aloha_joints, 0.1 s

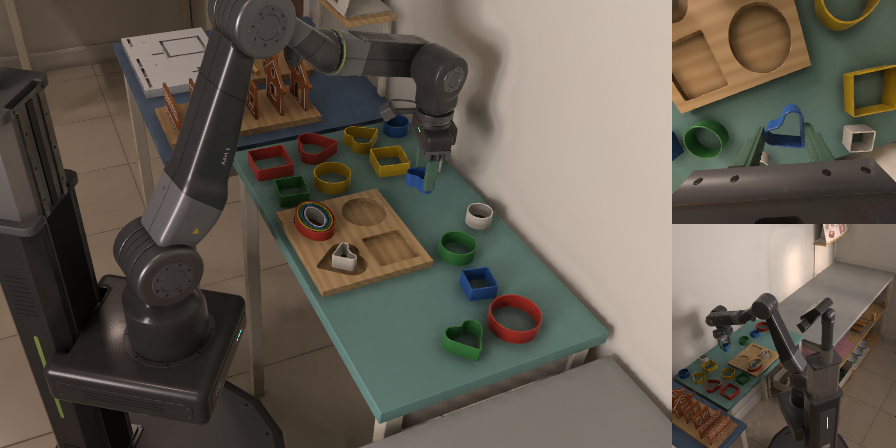R joints -45 33 73 0 74 25, 479 326 76, 0 0 -100, -33 94 0, 50. Torso joints 320. Base. Camera 480 -819 877, -11 76 -64, 98 18 4
[-0.783, 0.577, 1.273, 0.003, 1.291, 0.443, 0.46, 0.320, 0.000, 0.000, 0.000]

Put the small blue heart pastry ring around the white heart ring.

[-0.772, 0.528, 1.338, 0.002, 1.278, 0.153, 0.38, 0.320, 0.000, 0.000, 0.000]
